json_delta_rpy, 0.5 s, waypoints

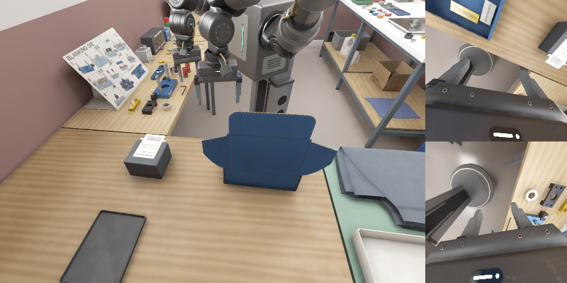R 348 1 165, 0 0 -100, 98 -22 0, 62. L 359 290 214, 0 0 -100, 91 -43 0, 110. Base. Camera 616 799 578, -29 -66 -69, -89 45 -5

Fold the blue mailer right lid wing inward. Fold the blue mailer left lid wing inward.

{"right": {"position": {"x": -0.9, "y": 1.1, "z": -0.1}, "rotation": {"roll": 0.0, "pitch": -0.1, "yaw": 0.0}}, "left": {"position": {"x": -1.1, "y": 1.6, "z": -0.1}, "rotation": {"roll": 0.0, "pitch": -0.1, "yaw": 0.0}}, "base": {"forward": -14.4, "left": -1.9, "turn_left": 15.3}}
